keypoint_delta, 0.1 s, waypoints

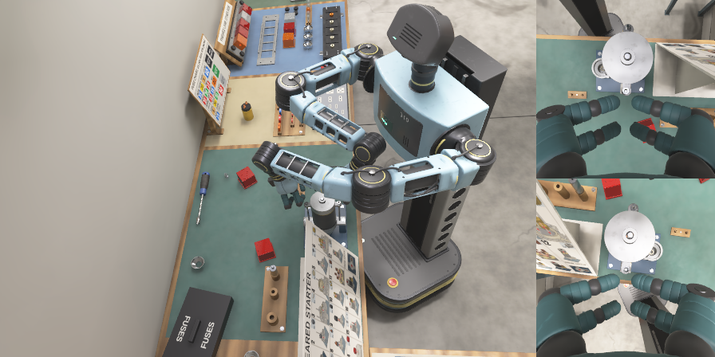R 62 1115 731, -31 95 -2, -6 0 100, 12, tips 19 -14 110, 19 14 109, -19 13 109, -19 -14 109. L -78 1116 739, 31 95 -1, -5 0 -100, 11, tips 19 14 109, 19 -14 109, -19 -13 109, -19 13 109. Base. Camera 2124, -13 80 59, 99 16 0

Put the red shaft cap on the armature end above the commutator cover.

R500500500501500496500500505t500500500i500500500m500500500r500500500 L499472500500501496501501505t500500500i500500500m500501499r500500500 B500500500
